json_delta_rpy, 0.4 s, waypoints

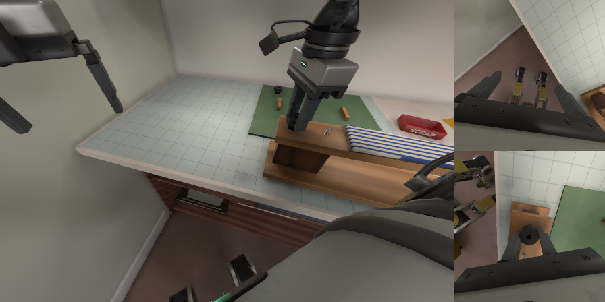R 293 -285 144, 0 0 -100, 94 -35 0, 34. L 393 91 205, 0 0 -100, 0 -100 0, 110. Base. Camera 112 -35 330, 62 -30 -72, -43 -90 0

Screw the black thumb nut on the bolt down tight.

{"right": {"position": {"x": 0.1, "y": 0.0, "z": -0.4}, "rotation": {"roll": 0.0, "pitch": 0.0, "yaw": 0.4}, "grip": 0.43}, "left": {"position": {"x": 0.2, "y": -0.1, "z": -0.4}}}
